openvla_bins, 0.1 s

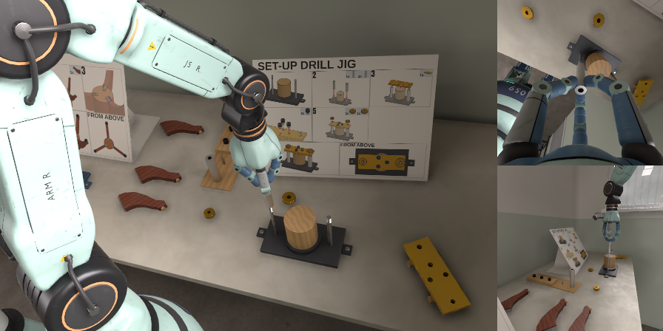R 29 33 882, 18 64 75, 93 14 -34, 12, tips 0 -13 146, 13 7 146, -13 7 147. Base. Camera 904, -17 -64 -75

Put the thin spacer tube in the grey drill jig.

128 129 130 128 128 128 0 128 128 128 128 128 128 128 128 128 128 128 128
